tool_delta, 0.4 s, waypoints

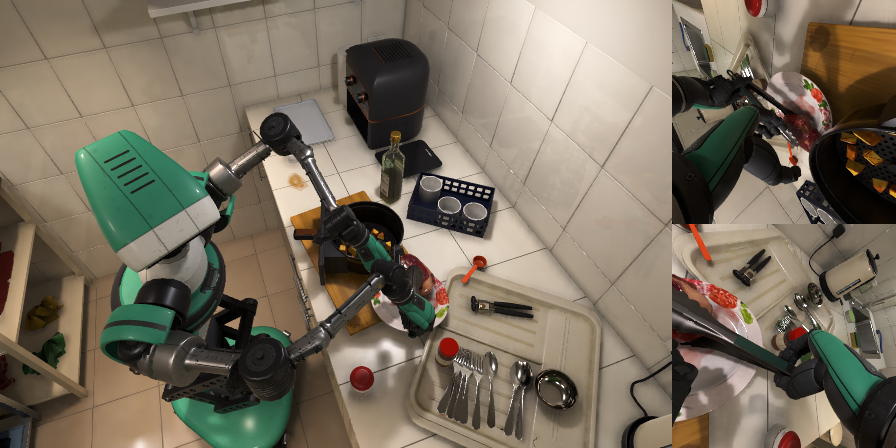R 159 1008 479, -17 98 -12, 96 14 -24, 7, tips 15 35 123, 23 58 125, 6 56 123, -10 43 56, -22 42 51. L 107 965 663, 57 65 50, -26 -44 86, 62, tips 15 -8 124, 21 -85 126, 4 -85 125, -12 -86 122, -27 -88 109. Base. Camera 1123, -3 77 63, 100 4 0

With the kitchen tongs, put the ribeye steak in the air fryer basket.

R500500500500500500493t503520492i498485493m500495497r500500500l500500500 L512489487502477525500t501501500i500500500m500500500r500500500l500500500 B500500500
